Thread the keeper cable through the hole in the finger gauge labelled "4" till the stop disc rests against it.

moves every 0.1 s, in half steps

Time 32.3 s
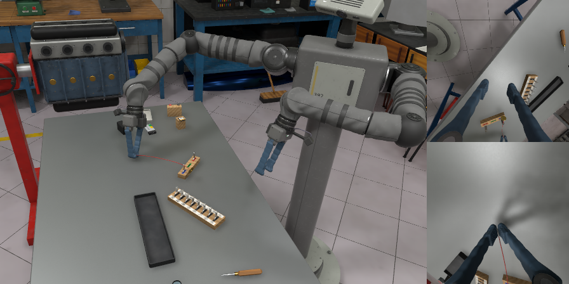C534 R425718545496594465536534587002e476627629 L548693499471594483441468426046e645635479

R476504510
hold
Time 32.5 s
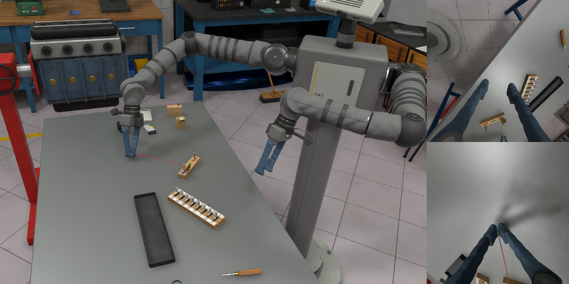C534 R423718546496593465536534587002e476628629 L548693499471594483441468426046e644635479

hold
hold
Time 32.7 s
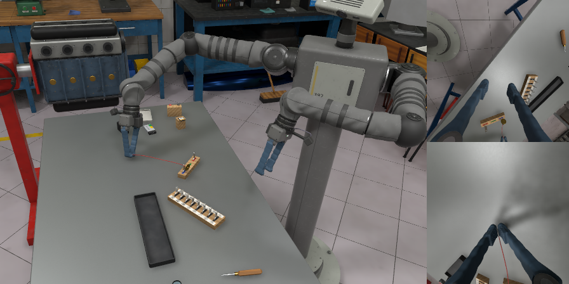C534 R422719546496594465536534587002e476628629 L548693499471594483441468426046e644635479

hold
R497500502
R492500502
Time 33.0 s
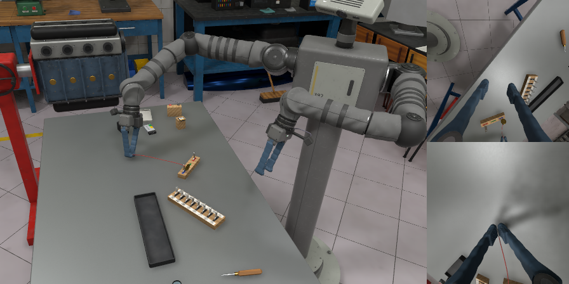C534 R422719546496594465536534587002e476628629 L548693499471594483441468426046e644635479

R490500504
R490502504
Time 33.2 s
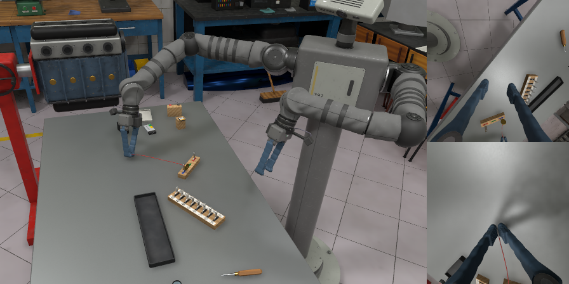C534 R421719547496594465536534587002e476629628 L548693499471594483441468426046e644635479

R490502504
R489502505
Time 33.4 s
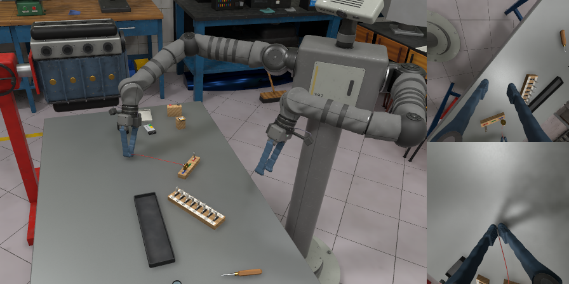C534 R421719547496594465536534587002e476629628 L548693499471594483441468426046e644635479

R489502505
R490500504
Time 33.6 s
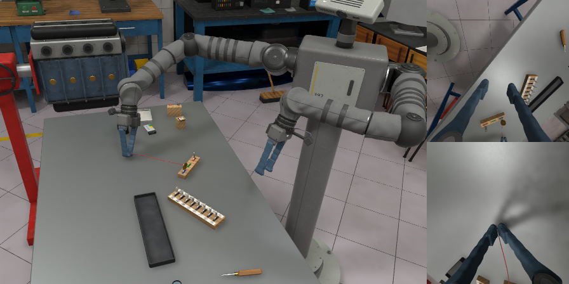C534 R420719547496594465536534587002e476629628 L548693499471594483441468426046e644635479

hold
hold
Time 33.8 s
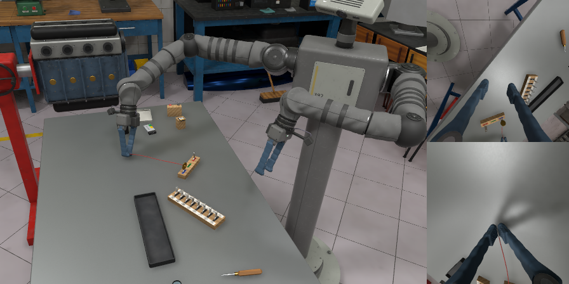C534 R419719548496594465536534587002e476630628 L548693499471594483441468426046e644635479

hold
hold
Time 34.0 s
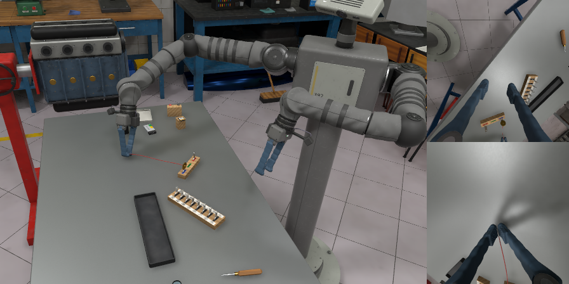C534 R419719548496594465536534587002e476630628 L548693499471594483441468426046e644635479

R500500500500500500516
hold
hold
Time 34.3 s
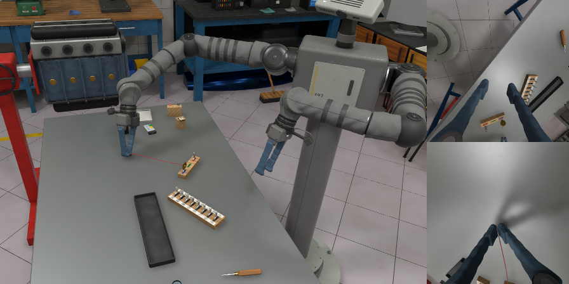C534 R419719548496594465536534587002e476630628 L548693499471594483441468426046e644635479

hold
hold
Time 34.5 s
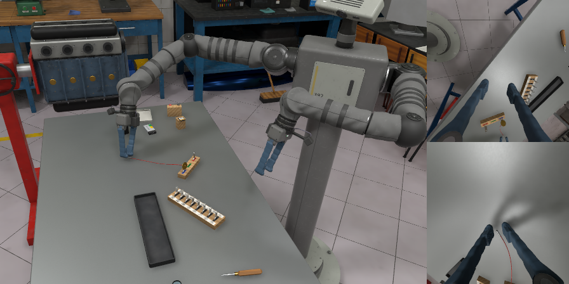C534 R419719548496593465536534587022e476630628 L548693499471594483441468426046e644635479

hold
R501500502
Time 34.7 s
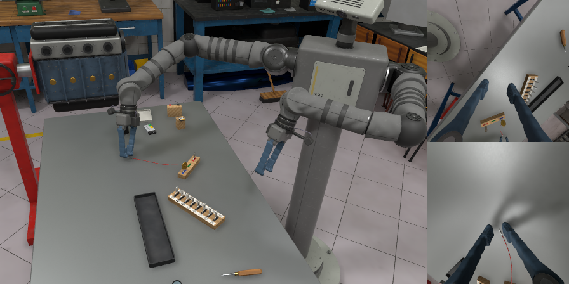C534 R419719548496594465536534587022e476630628 L548693499471594483441468426046e644635479

R500490504
R502478511
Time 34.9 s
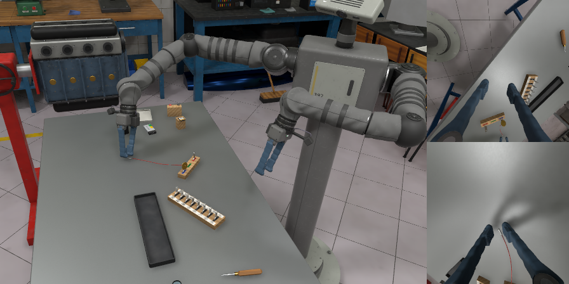C534 R419719548496594465536534587022e476629628 L548693499471594483441468426046e644635479

R500454519
R500436526501500502500
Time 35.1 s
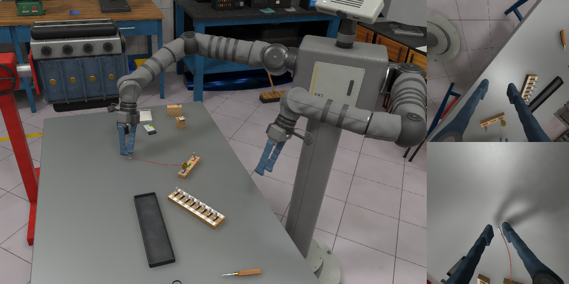C534 R419716549496594465537534587022e476627629 L548693499471594483441468426046e644635479

R493420535505502509500
R486414542510506513500
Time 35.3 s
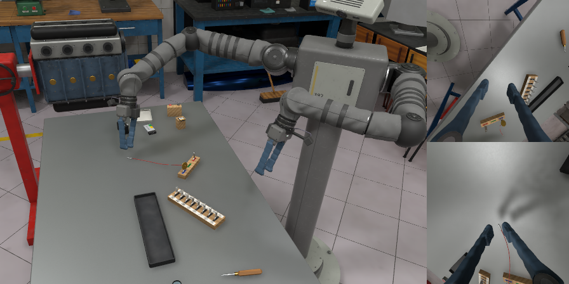C534 R419709552494594466536534587022e477622632 L548693499471594483441468426046e644635479

R479414546515508517500
R475418546517508520500
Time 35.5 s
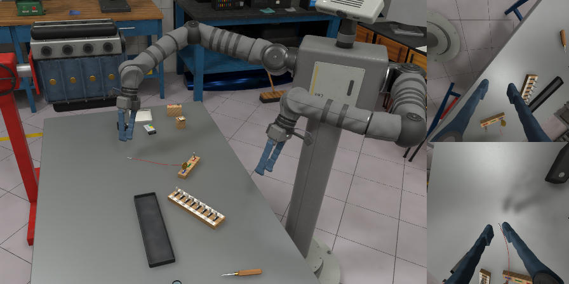C534 R417702556489595469537532587022e479617634 L548693499471594483441468426046e644635479

R476434538515506517500
R482452528511506514500e513472513
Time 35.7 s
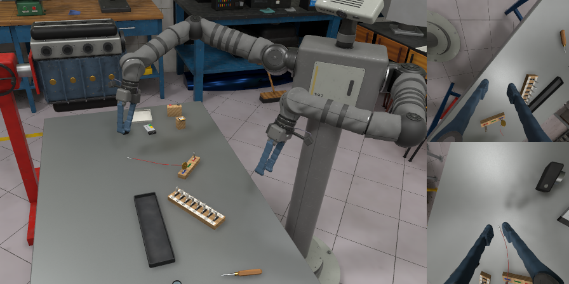C534 R415696559483595474537530588022e481612636 L548693499471594483441468426046e644635479

R489474516
hold
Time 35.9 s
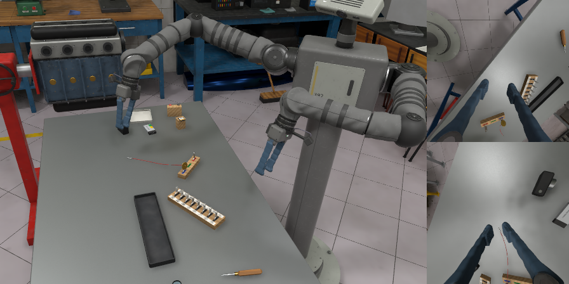C534 R414693561480595477537530588022e481611637 L548693499471594483441468426046e644635479

hold
hold
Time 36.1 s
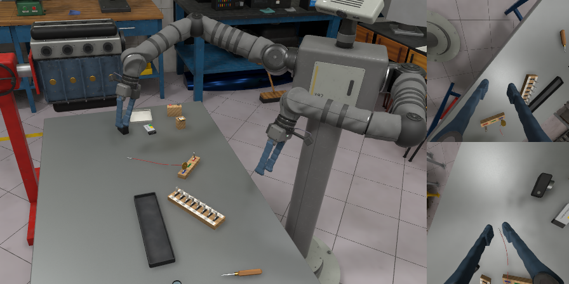C534 R414692561479595477537529588022e481611637 L548693499471594483441468426046e644635479

hold
hold
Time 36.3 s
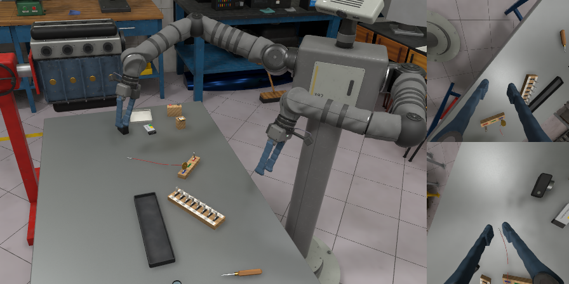C534 R414692561479595477537529588022e481611637 L548693499471594483441468426046e644635479

hold
hold
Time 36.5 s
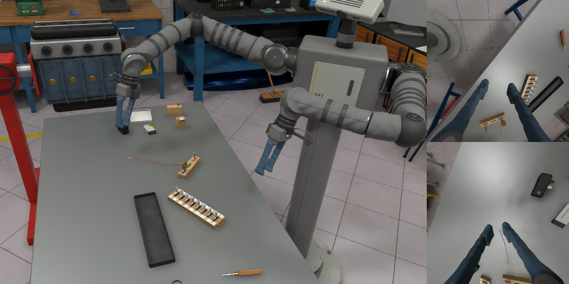C534 R414692561479595477537529588022e481611637 L548693499471594483441468426046e644635479

hold
hold
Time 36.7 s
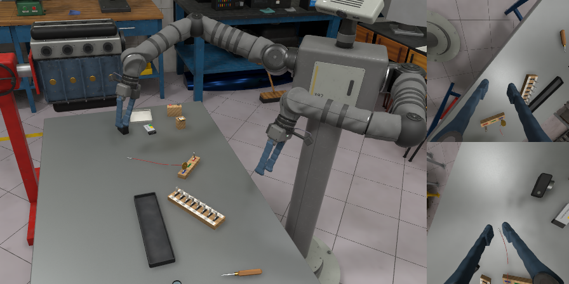C534 R414692561479595477537529588022e481611637 L548693499471594483441468426046e644635479

done
